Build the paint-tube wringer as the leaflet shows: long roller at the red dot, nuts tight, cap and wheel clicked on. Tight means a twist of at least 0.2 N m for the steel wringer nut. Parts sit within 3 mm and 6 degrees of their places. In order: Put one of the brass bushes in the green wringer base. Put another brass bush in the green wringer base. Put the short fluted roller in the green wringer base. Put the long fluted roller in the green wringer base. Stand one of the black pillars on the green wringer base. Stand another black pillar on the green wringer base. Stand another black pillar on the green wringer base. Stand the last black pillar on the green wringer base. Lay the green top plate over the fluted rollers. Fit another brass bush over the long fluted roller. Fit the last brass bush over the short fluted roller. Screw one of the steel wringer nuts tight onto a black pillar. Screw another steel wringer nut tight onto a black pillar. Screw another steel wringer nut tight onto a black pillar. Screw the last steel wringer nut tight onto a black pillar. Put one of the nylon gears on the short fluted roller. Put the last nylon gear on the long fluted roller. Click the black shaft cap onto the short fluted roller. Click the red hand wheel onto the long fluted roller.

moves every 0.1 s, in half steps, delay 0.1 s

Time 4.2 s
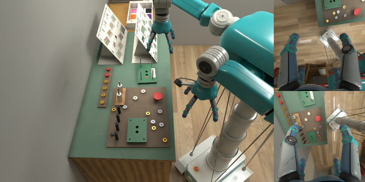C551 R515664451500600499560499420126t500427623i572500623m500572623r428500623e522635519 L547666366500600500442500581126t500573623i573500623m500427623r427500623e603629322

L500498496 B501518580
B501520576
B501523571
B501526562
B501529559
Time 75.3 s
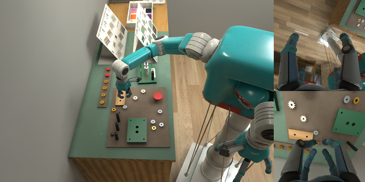C551 R465748447500600500441500419026t500481623i519500623m500520623r481500623e520701494 L567666317500600500412500548126t500573623i573500623m500427623r427500623e637629302

R448528421500506500500
R461534442
R476536462499502502500
R491530482
R497522497
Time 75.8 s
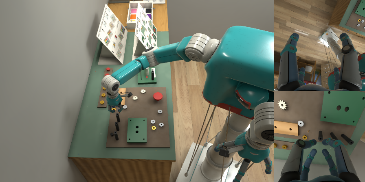C551 R453758428500600500438500422026t500481623i519500623m500520623r481500623e507706478 L567666317500600500412500548126t500573623i573500623m500427623r427500623e637629302

R500510500
hold
hold
R501498503500502500500
hold
hold
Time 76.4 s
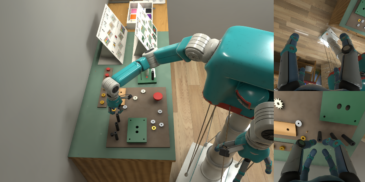C551 R453760428500600500438500422026t500481623i519500623m500520623r481500623e507707477 L567666317500600500412500548126t500573623i573500623m500427623r427500623e637629302

hold
R501508503
R501522503
R499536502
R500542500
